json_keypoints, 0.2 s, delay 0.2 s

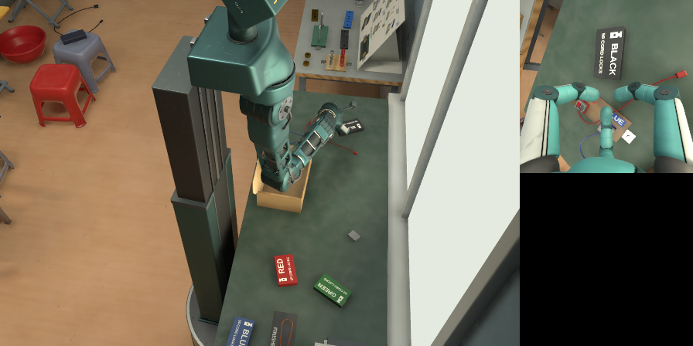R 211 489 862, 14 53 -84, 10 -85 -52, 26, tips 0 -21 136, 18 11 136, -19 11 136. Base. Camera 311 -868 2180, -18 62 -76, 97 26 -2
{"arm": {"points": [194.7, 426.2, 962.5, 208.8, 508.9, 873.7, 213.5, 470.0, 850.0], "thumb": [0.0, -20.9, 136.1], "index": [18.2, 10.5, 136.0], "middle": [-18.7, 10.8, 136.3]}, "base": [0.0, 0.0, 0.000]}

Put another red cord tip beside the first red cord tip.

{"arm": {"points": [263.8, 408.4, 963.6, 279.4, 467.6, 857.9, 281.5, 423.9, 843.7], "thumb": [0.0, -21.0, 136.1], "index": [18.4, 10.5, 135.9], "middle": [-18.8, 10.7, 136.2]}}
